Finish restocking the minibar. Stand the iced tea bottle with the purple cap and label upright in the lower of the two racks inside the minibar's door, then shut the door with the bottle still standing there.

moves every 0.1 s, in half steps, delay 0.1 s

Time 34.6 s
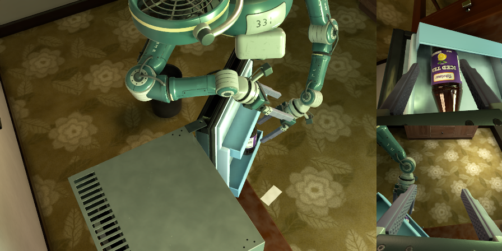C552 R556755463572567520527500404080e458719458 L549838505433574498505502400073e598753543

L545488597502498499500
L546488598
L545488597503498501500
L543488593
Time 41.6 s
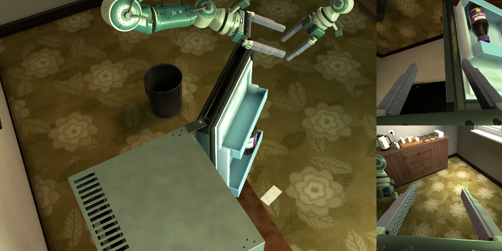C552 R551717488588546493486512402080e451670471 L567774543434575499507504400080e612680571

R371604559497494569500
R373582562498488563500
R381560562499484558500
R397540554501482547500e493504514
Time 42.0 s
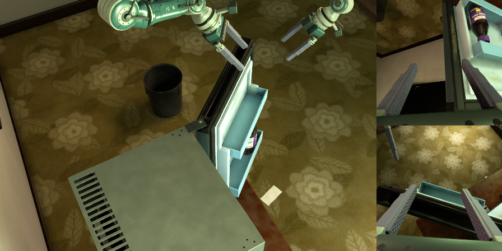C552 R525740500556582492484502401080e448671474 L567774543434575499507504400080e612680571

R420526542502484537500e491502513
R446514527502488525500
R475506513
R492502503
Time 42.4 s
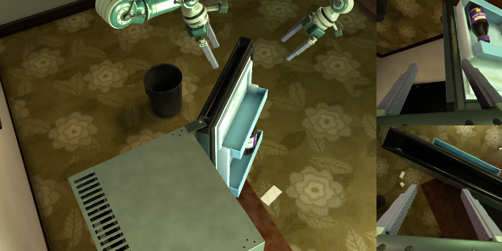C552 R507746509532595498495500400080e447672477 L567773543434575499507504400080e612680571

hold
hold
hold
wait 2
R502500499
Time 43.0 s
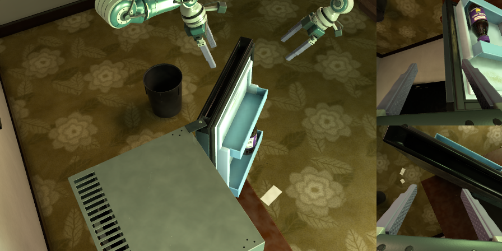C552 R506746510531595498496500400080e447671477 L567774543434575499507504400080e612680571

hold
R502500499
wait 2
R502510499501500502460
R503524498501500502460
R508538497500500500460
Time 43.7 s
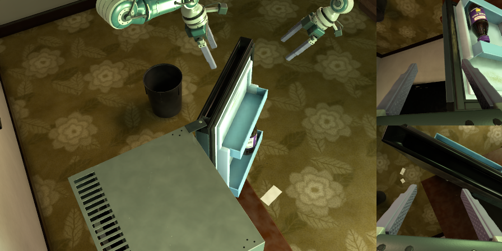C552 R507748509531595499496500400080e447672477 L567774543434575499507504400080e612680571

R508548497
R509554496500500500460
R508552497500500500460
R508542497500500500460
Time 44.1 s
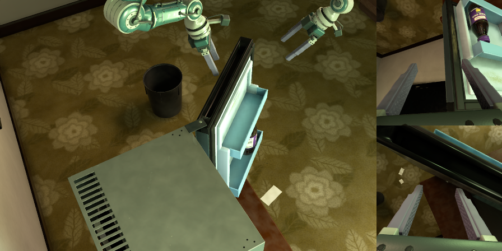C552 R508758509531595499495500400054e451676477 L567774543434575499507504400080e612680571

R505530497500500500460
R502516499500500500460
hold
R500500500
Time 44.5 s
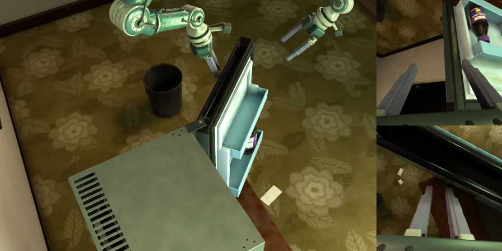C552 R509764508531595498495500400018e454679478 L567774543434575499507504400080e612680571

hold
hold
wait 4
R498500501
hold
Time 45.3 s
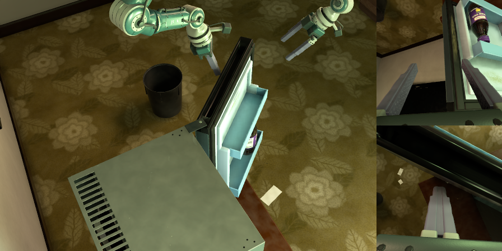C552 R509764508531595498496500400000e454679478 L567774543434575499507504400080e612680571

hold
hold
R509500496
R523500492500504500500
R544500484500508500500
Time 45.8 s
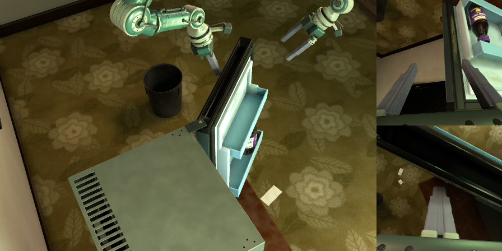C552 R510764508531595498495500400000e454679478 L567774543434575499507504400080e612680571

R558500475500514500500
R574500464500518500500
R582500454500522500500
R582498450499524498500
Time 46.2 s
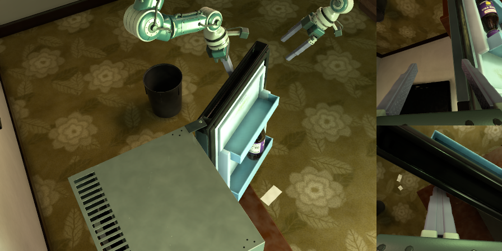C552 R523764502530595496484500401000e462683477 L567774543434575499507504400080e612680571

R579498445499526498500
R574498438499524498500
R568500432499524498500
R560500426498524497500
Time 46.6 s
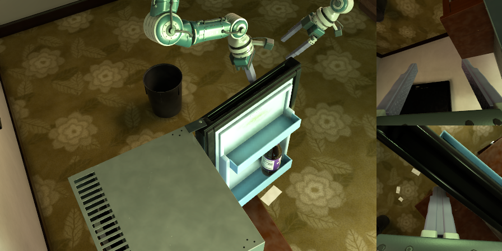C552 R539764490529595490467500406000e474686474 L567774543434575499507504400080e612680571

R555498422498524497500
R547498418498522497500
R544498413497522495500
R535500411497524495500
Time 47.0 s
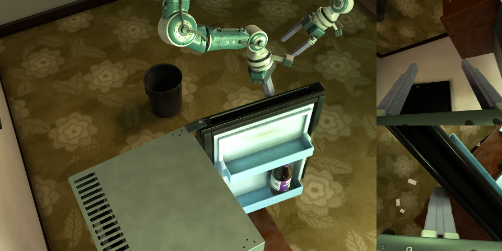C552 R551764473528595485451500413000e483685471 L567774543434575498507504400080e612680571

R527498409498524497500
R519498407496522498500
R511498403496522498500
R502500404498524497500
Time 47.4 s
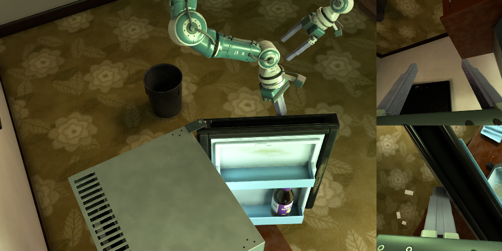C552 R556764453527594478437500422000e490683468 L567774543434575498507504400080e612680571

R496500405496524498500
R488500408496522498500
R481498408496522498500
R471498407496522498500
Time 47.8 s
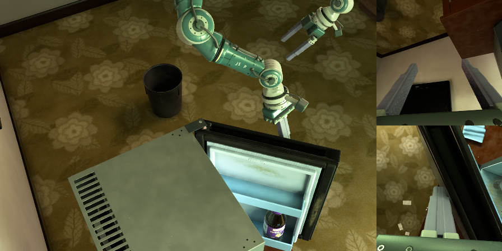C552 R555764433524593472425500434000e494680466 L567774543434575498507504400080e612680571

R466498410492522495500
R458496413487522491500
R456494417482522490500
R455492427479520490500
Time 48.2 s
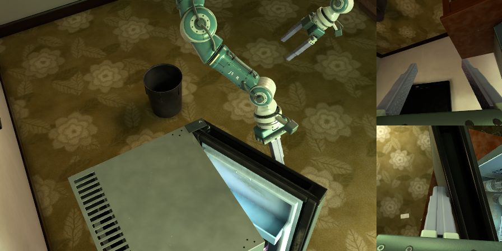C552 R547763414523590462415500448000e496678464 L567774543434575498507504400080e612680571

R458490439478518488500
R460492449478514488500
R466492458480512491500
R470492467483510492500
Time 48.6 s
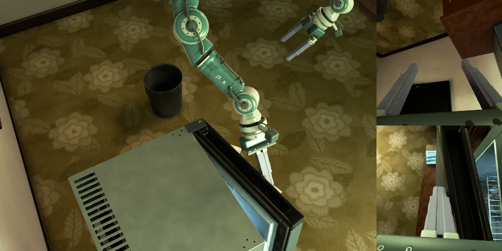C552 R538761402525581446409500458000e492679464 L567774543434575499507504400080e612680571

R474492471484508494500
R478492476484508494500
R481494481484506494500
R481494486486504497500
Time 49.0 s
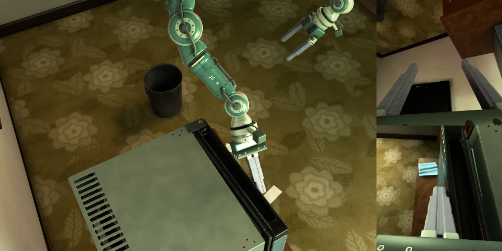C552 R533759396525572436407500464000e489681466 L567774543434575499507504400080e612680571

R486496490491504497500
hold
R494498494
hold
